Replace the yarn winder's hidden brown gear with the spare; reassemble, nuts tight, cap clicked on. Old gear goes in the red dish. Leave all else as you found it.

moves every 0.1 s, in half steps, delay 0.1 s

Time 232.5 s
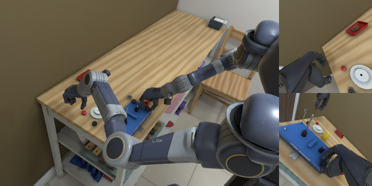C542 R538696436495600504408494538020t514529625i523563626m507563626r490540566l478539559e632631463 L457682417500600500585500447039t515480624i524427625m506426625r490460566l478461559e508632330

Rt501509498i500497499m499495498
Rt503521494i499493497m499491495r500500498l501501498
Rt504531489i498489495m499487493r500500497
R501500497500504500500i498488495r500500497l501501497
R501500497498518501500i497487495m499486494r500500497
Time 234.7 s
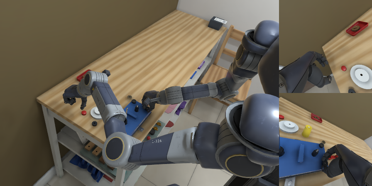C542 R538696435494600505457493590014t512533623i524558624m510565626r489543555l478542551e626654438 L457683417500600500585500447039t515480624i524427625m506426625r490460566l478461559e508632329

Rt512526490m495478489
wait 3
Rt511524491i498492497m498480491
Rt505511497i499496499m499491497
Rt500499500i500501500m499500500
Rt500498500i500502500m499502500
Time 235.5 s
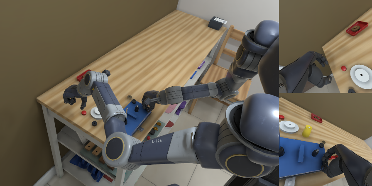C542 R538696435494600504457493590015t513532624i524559625m508566626r489543555l478542551e626654438 L457683417500600500585500447039t515480624i524427625m506426625r490460566l478461559e508632329

R502500499t500497500i500503500m500502500
Rt501496500i500503500m500503500
Rt501490500i500511500m500508499r500499502l500499501
Rt502483500i500518500m499512499r500498506l501498505
Rt502486500i500514500m499508499r500498504l501499504
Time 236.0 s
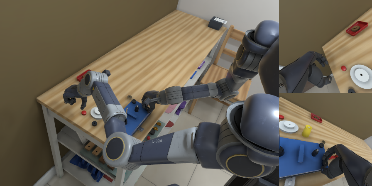C542 R538696435494600504457494590031t514524624i524567625m508573626r490543557l478541551e626655438 L457683417500600500585500447039t515480624i524427625m506426625r490460566l478461559e508632330

Rt501494500i500507500r501497504l501498504
R502498499m499499500r501498504l501499504
R504484500l501499504
R506466504499496498500r500500502l500500503
R504462514499488498500r500500502
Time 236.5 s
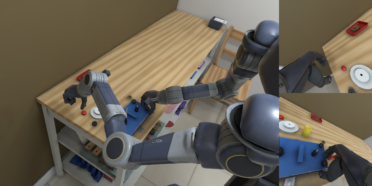C542 R538694435494600504457494590048t515515624i524578625m506578626r491539564l479539558e626654438 L457683417500600500585500447039t515480624i524427625m506426625r490460566l478461559e508632330

R503468523499476498500l500500501
R502478530498470496500
R501490532498468496500r499501501
R501498532499466498500
R503500532499466498500
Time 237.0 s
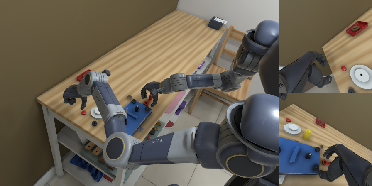C542 R538688443497600502435496576048t515515624i524578625m506578626r490540566l479539560e632645450 L457683417500600500585500447039t515480624i524427625m506426625r490460566l478461559e508632330

R503502532498468496500
R503506532498468496500
R502508530499468498500
R502508530499468498500
R502512525499476498500
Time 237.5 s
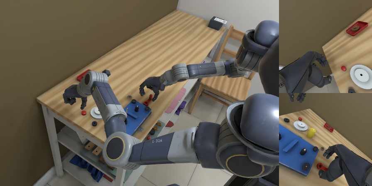C542 R539690452499600500415499552048t515515624i524578625m506578626r490540566l479539560e638631460 L457683417500600500585500447039t515480624i524427625m506426625r490460566l478461559e508632330

R501518517500484500500
R501516506500492500500
hold
hold
hold
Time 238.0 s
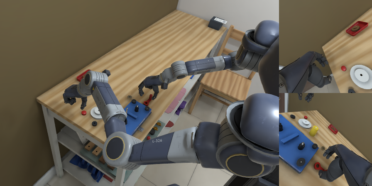C542 R539693455500600500410500543048t515515624i524578625m506578626r490540566l479539560e639629462 L457683417500600500585500447039t515480624i524427625m506426625r490460566l478461559e508632330

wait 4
R500498496
hold
R501498497
hold
R502504499t500502500m500499499
R504518498t501509500i499496500m500495499r500500499l500500499
